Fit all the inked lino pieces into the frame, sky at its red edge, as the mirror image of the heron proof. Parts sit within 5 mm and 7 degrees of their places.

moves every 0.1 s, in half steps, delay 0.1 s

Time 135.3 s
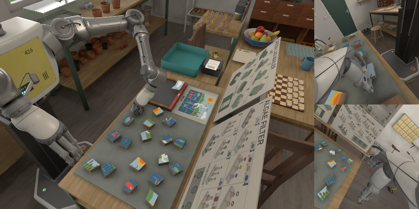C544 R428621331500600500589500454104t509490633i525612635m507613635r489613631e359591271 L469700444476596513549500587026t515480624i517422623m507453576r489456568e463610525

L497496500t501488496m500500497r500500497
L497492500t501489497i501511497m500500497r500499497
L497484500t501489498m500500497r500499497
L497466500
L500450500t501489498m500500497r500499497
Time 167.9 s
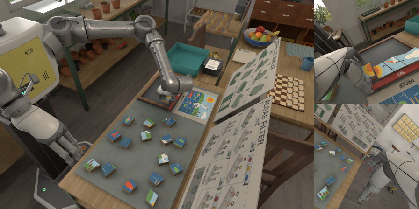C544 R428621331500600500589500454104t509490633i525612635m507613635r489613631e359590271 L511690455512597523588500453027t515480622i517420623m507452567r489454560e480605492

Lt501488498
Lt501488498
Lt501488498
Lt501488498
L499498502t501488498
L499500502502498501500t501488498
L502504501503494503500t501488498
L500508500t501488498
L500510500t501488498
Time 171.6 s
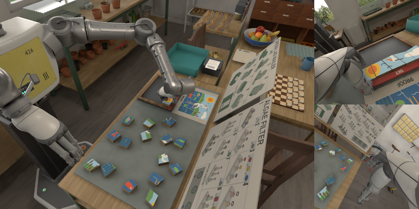C544 R428621331500600500589500454104t509490633i525612635m507613635r489613631e359590271 L512691456510597524590501456035t513485626i516415626m507452568r489454561e480607490

L475488474500478500500m500501508r500501506e503496487
L466496463500470500500m500500507r500501506e504500483
L461498456500464500500r500501505e503504484
L458498454500462500500r500501503e503506484
L455500451500460500500
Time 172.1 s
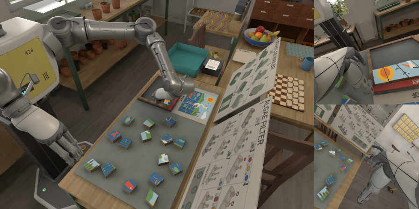C544 R428621331500600500589500454104t509490633i525612635m507613635r489613631e359590271 L504689446504596527598501482034t514484625i516415626m507453579r489456571e481606488

L455500451499458502500m500500501
L455498451499458502500
L456498452500460500500
L456498452500460500500
L456500452497458500500e499502504
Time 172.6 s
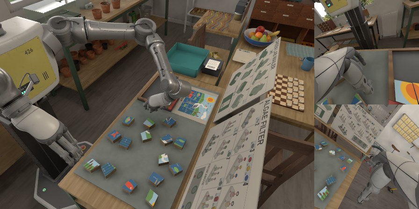C544 R428621331500600500589500454104t509490633i525612635m507613635r489613631e359590271 L493689434495596527599501514034t514484625i516415626m507453580r489457571e481607488

L455500451497458500500e498498509
L455498454497460500500
L455498454500460500500
L456498452500458500500
L455500451497458500500
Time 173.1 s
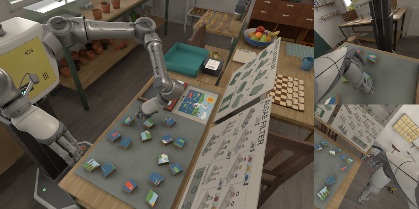C544 R428621331500600500589500454104t509490633i525612635m507613635r489613631e359590271 L481689420486596524585500552034t514484625i516415626m507453580r489457571e480607491

L454500453497460500500e498498509
L455498454497460500500
L455498454498458499500
L455500454498458499500
L455500454498460499500
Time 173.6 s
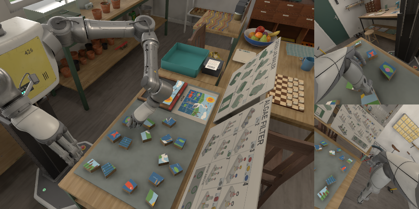C544 R428621331500600500589500454104t509490633i525612635m507613635r489613631e359590271 L470690409479596518564500577034t514484625i516415626m507453580r489457571e479606494

L456498452497460500500e501490498
L455500451498458499500
L454500453498458499500
L454498453498460499500
L455498454497460500500
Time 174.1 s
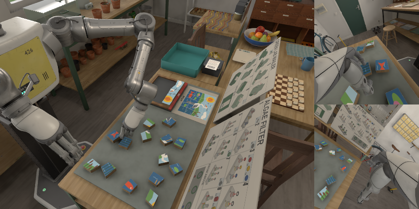C544 R428621331500600500589500454104t509490633i525612635m507613635r489613631e359590271 L458690395474596509529499596034t514484625i516415626m507453580r489457571e480602492

L452498454497460500500
L450500454497460500500
L450500454498460499500
L451500453498458499500
L454500453497458497500
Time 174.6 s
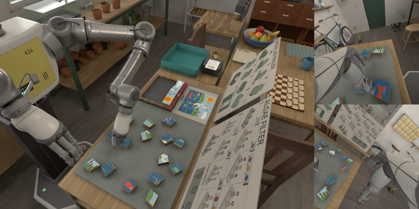C544 R428621331500600500589500454104t509490633i525612635m507613635r489613631e359590271 L446690382472596500494499600034t514484625i516415626m507453580r489457571e478618491

L454504453496458499500
L454508453497458500500
L454514453498458499500
L454514453498458499500
L452512451498458499500
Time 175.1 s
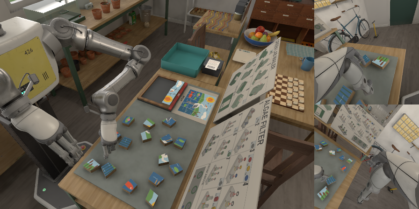C544 R428621331500600500589500454104t509490633i525612635m507613635r489613631e359590271 L436692371474596490461499592034t514484625i516415626m507453580r489457571e472640484

L455508454498462499500
L463502463500468497500
L472500474500476497500
L482498484498484499500e484520466
L489498491498492499500e493508481
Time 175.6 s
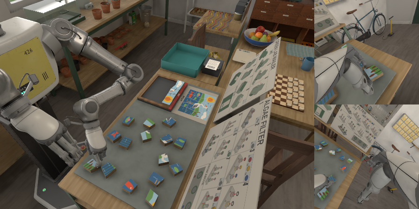C544 R427621330500600500589500454104t509490633i525612635m507613635r489613631e359590271 L427693361478596483437500578034t514484625i516415626m507453580r489457571e462659469

hold
hold
L499500504500500500500
hold
hold
L499498502
hold
hold
L500498503
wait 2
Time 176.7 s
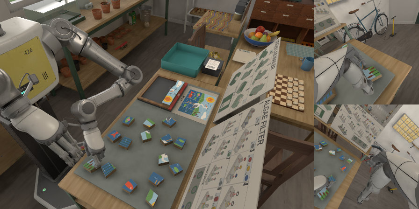C544 R428621330500600500589500454104t509490633i525612635m507613635r489613631e359590271 L427693360479596482435500576034t514484625i516415626m507453580r489457571e461660466

hold
L497506497
L494514492
L492520491
L492520491
L494522495
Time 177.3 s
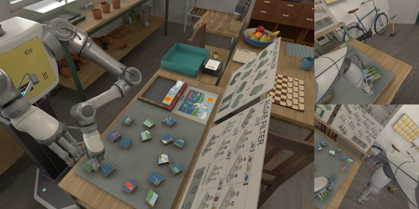C544 R428621330500600500589500454104t509490633i525612635m507613635r489613631e359590271 L426697358479596482435500576034t514484625i516415626m507453580r489457571e460662465

L497520500
L500512503
L500504503
hold
hold
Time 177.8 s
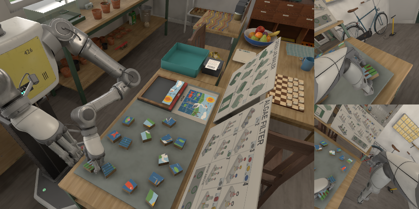C544 R428621330500600500589500454104t509490633i525612635m507613635r489613631e359590271 L425700358479596482435500576033t514484625i516415626m507453580r489457571e458664466

Lt500498498i500502498
Lt501495497i500505498
Lt502492497i501508498
Lt502490498i501510499
Lt499501502i500501499
Lt499499502i500505498m500500499r500500499
Lt500494501i502509497m500500496r500500497
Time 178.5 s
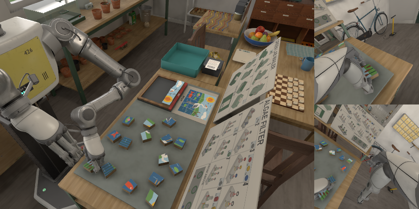C544 R428621330500600500589500454104t509490633i525612635m507613635r489613631e359590271 L425700358479596482435500576027t514480624i517420624m507453580r489457571e458664466

Lt501489499i502512497
Lt500488498i501510497m500500496r500500497
Lt501488496i501511497m500500497r500500497
Lt501488496m500500497r500500497
L499494502t501488496m500500497r500499497
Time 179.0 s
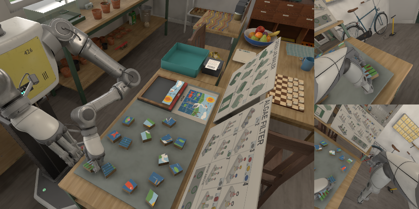C544 R428621330500600500589500454104t509490633i525612635m507613635r489613631e359590271 L425700358479596482435500576026t515480623i517422623m507453574r489456566e458664466

L499488502t501489497m500500497r500499497
L499470502t501489498m500500497r500499497e515482492
L500454503t501489498m500500497r500499497
L505448512500502500500t501489498m500500497
L513454524500506500500t501489498m500499498r500499498
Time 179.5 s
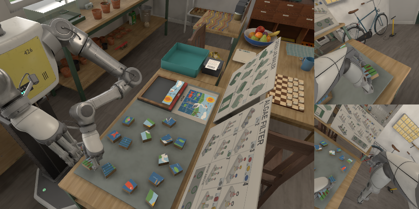C544 R428621330500600500589500454104t509490633i525612635m507613635r489613631e359590271 L425694358479596482435500576026t515480623i517422623m507453570r489455562e460661464

L528466545500510500500t501489498m500499498r500499499
L541478563500516500500t501489498
L553490582500520500500t501489498m500499499e533436609
L558496592500522500500t501489498
L563498596500524500500
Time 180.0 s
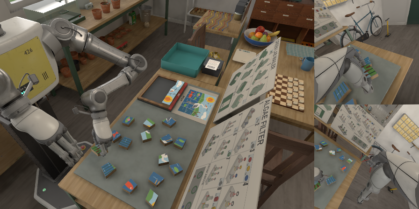C544 R428621330500600500589500454104t509490633i525612635m507613635r489613631e359590271 L437688375477596485447500585026t515480623i517422623m507451568r489454560e468647486

L562498594502524501500
L562498594502524501500
L562498594500524500500
L563500596501524498500e494388584
L562500594503524500500e494382566
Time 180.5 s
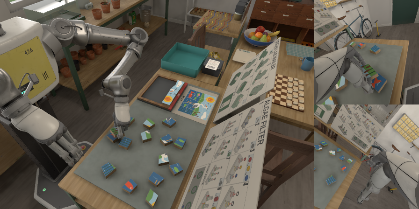C544 R428621331500600500589500454104t509490633i525612635m507613635r489613631e359591271 L453688400475596491467500594026t515480623i517422623m507451568r489454560e468622515

L563498593502524501500e493382549
L563498593500522500500e491384535
Re503502503 L561500592500522500500e494390519
L560500590503522500500e495408506
L560498590503522500500
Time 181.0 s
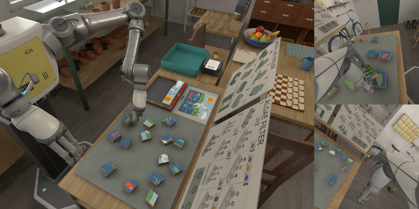C544 R428621331500600500589500454104t509490633i525612635m507613635r489613631e359590271 L470688424474596496486501599026t515480623i517422623m507451568r489454560e465594524

L558498592503524500500
L558496592503526500500
L557498593502526501500
L557498593502526501500
L557498590502526501500
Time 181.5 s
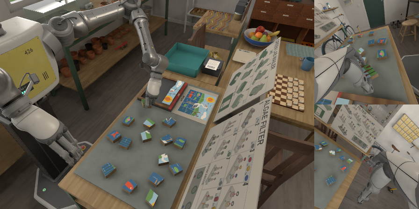C544 R428621331500600500589500454104t509490633i525612635m507613635r489613631e359590271 L484688446475597500504501600026t515480623i517422623m507451568r489454560e460591530

L560498590503526503500e506510492
L558500592503526503500
L558500592503526500500
L557500593503526500500
L557500593503526503500
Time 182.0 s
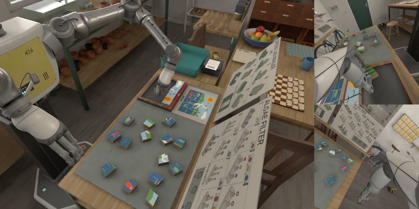C544 R428621331500600500589500454104t509490633i525612635m507613635r489613631e359591271 L501687470476597505526501597026t515480623i517422623m507451568r489454560e460593530

L558500592503526503500e530530462
L558502592504526501500
L558500589503526500500
L547502577504522501500
L536504562504518501500
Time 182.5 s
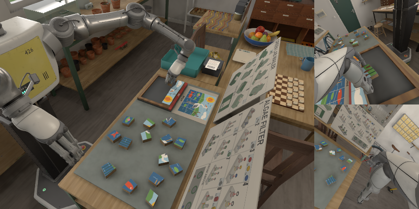C544 R428621331500600500589500454104t509490633i525612635m507613635r489613631e359590271 L517687494478597510545501589026t515480623i517422623m507451568r489454560e466601523

L523506544504514501500
L512506526
L502508510
L497506503502502501500
L496504499i501510498
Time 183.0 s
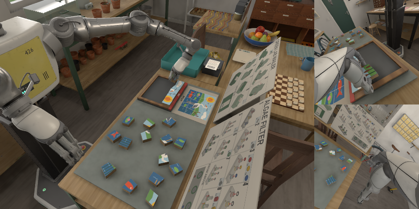C544 R428621331500600500589500454104t509490633i525612635m507613635r489613631e359590271 L522689503479597513552500586026t515480623i517422623m507451568r489454560e470607515

hold
hold
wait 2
L496496499
L494494498
L493494496
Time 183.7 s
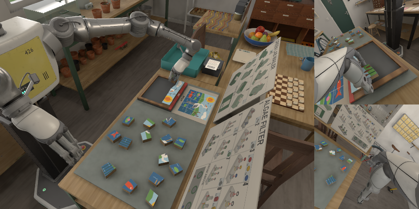C544 R428621331500600500589500454104t509490633i525612635m507613635r489613631e359590271 L522690503478597513552500585026t515479623i517422624m507451568r489454560e471608515

hold
hold
hold
L497500497
L497504497497496500500
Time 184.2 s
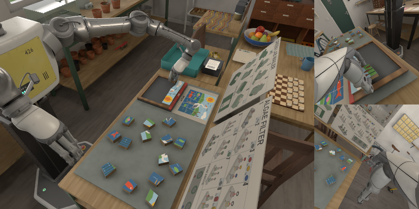C544 R428621331500600500589500454104t509490633i525612635m507613635r489613631e359590271 L522690502478597513552500585026t515479623i517422624m507451568r489454560e470608515

L497508497497494500500
L496508499
L496508499
L497508497
L500508497
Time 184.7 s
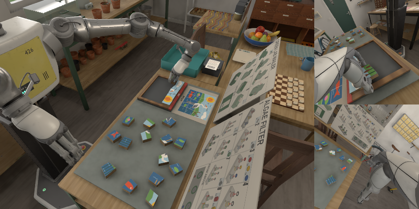C544 R428621331500600500589500454104t509490633i525612635m507613635r489613631e359590271 L522693502478597511550501587026t515479623i517422624m507451568r489454560e470610514

L503506497
L501506498
L500508500
L497508500
L497508500
